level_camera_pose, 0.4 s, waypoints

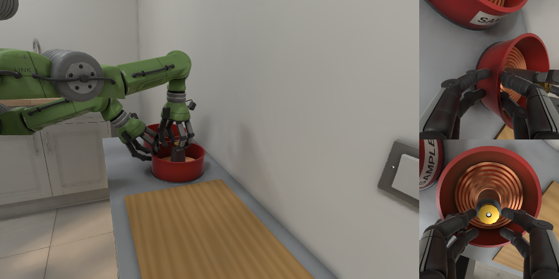R -93 311 739, 0 100 0, 81 0 -58, 37, tips 18 -27 146, 18 27 146, -18 26 146, -18 -26 147. L -175 360 766, 58 78 22, 81 -57 -12, 4, tips 18 14 146, 18 -6 145, -18 -12 145, -18 6 146. Base. Camera 1293, 3 36 93, 100 -7 0
R477578435500600500581500442037t500500500i500500500m500500500r500500500 L456590441558578522581443488004t500500500i500500500m500500500r500500500 B500500500

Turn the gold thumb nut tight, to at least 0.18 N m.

R479578434500600500599500489037 L456590441559577522580442489000t501486494i499520489m499521489r499482491
